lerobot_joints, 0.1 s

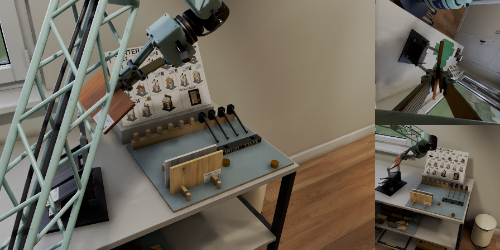R joints 53 33 90 37 99 111, 560 -380 380, 14 80 -58, -19 60 78, 8. Torso joints 43. Base. Camera -311 -94 809, 73 -44 -53, -50 -86 2
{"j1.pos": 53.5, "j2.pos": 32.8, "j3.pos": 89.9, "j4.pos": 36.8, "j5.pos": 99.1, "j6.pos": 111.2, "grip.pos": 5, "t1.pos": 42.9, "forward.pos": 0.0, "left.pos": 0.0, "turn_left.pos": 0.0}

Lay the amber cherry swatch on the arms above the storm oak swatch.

{"j1.pos": 53.8, "j2.pos": 31.2, "j3.pos": 95.4, "j4.pos": 41.8, "j5.pos": 97.3, "j6.pos": 118.0, "grip.pos": 0, "t1.pos": 42.9, "forward.pos": 0.0, "left.pos": 0.1, "turn_left.pos": 0.0}
